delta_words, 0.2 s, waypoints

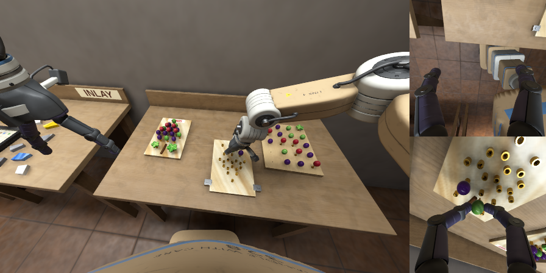R 129 490 361, -2 93 38, -86 17 -47, 18, tips 0 -17 146, 0 17 146. L -272 239 175, 0 100 0, 100 0 1, 126, tips 0 75 146, 0 -74 147. Base. Camera 559, 0 75 66, 100 0 0

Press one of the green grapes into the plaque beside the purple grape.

R down 20 tipaway 0 close 15t500523490i500467482 L right 0 tipaway 0 B500500500
